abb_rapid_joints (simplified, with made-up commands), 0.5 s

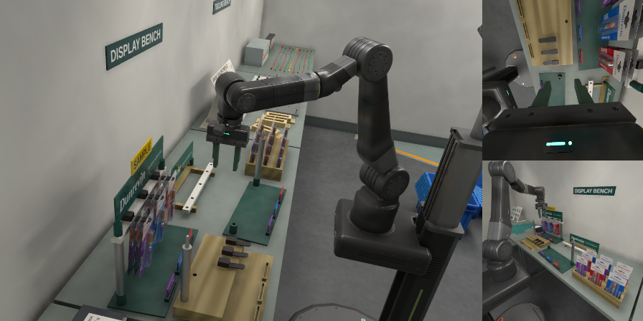R joints -35 32 65 0 83 -56, 541 252 322, 0 -1 -100, 100 2 0, 46. Torso joints 524. Base. Camera 333 1250 880, 14 -87 -47, -97 -21 10
MoveAbsJ [-34.6,32.3,64.9,-0.2,83.1,-56.5], v10, fine, tool0;
g_MoveTo 46.4;
Set_torso [524.1];
Set_base [0.0,0.0,0.0];

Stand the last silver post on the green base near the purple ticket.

MoveAbsJ [-43.4,43.1,48.2,0.0,88.9,-47.7], v300, fine, tool0;
